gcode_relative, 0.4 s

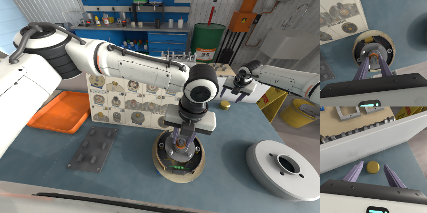R 693 -370 81, 35 -20 -91, -49 -87 0, 80. L 335 -51 154, 0 0 -100, -16 -99 0, 36. Base. Head 6 47. Camera 149 9 537, 68 7 -73, 11 -99 0

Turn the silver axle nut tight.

T2 G91 G1 X0.5 Y0.3 Z-0.3 A-0.3 B0.0 C39.6 S36.2
